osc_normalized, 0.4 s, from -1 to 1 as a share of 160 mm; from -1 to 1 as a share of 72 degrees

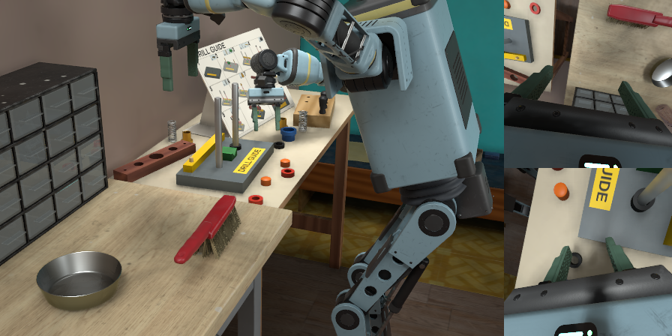R 427 -183 79, -20 40 -89, 89 46 1, 57. L 408 438 404, 0 0 -100, 0 100 0, 110. Base. Camera -208 1658 786, 32 -86 -40, -94 -35 0

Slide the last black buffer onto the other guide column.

[-0.153, -0.215, -0.189, -0.116, -0.085, 0.203, -0.04, 0.000, 0.000, 0.000, 0.000, 0.000, 0.000, -1.00, 0.000, 0.000, 0.000]
